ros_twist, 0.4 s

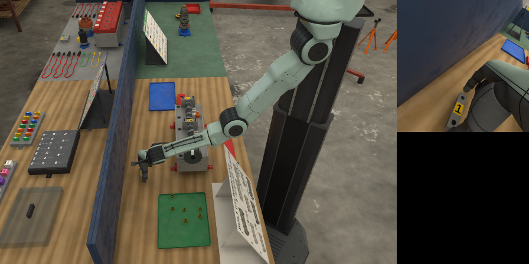R 420 -547 35, 15 -12 -98, -61 -79 0, 58, tips 19 3 149, 19 108 150, 8 52 89, -14 48 80. Base. Camera 1145 248 1247, -62 -41 -67, -56 83 2

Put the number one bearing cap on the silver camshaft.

twist: {linear: {x: 0.000, y: 0.000, z: -0.021}, angular: {x: 0.00, y: 0.00, z: 0.00}}
gripper: {position: 0.058}
thumb: {thumb_x: 0.000, thumb_y: 0.000, thumb_z: 0.000}
index: {index_x: 0.000, index_y: 0.000, index_z: 0.000}
middle: {middle_x: 0.000, middle_y: 0.000, middle_z: 0.000}
ring: {ring_x: 0.000, ring_y: 0.000, ring_z: 0.000}
cmd_vel: {linear: {x: 0.000, y: 0.000}, angular: {z: 0.000}}
